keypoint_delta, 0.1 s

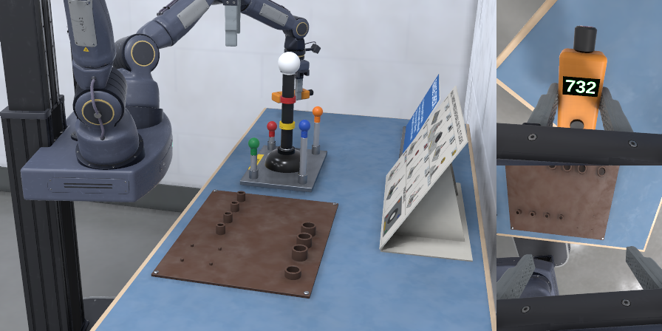R -27 253 1297, 0 100 0, -4 0 -100, 110. L 155 637 2222, 0 100 0, 47 0 -88, 46. Base. Camera 1482, 0 37 93, 100 -1 0

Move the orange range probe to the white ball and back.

R500500500500500500500500500 L506524501501500513499500486 B500500500
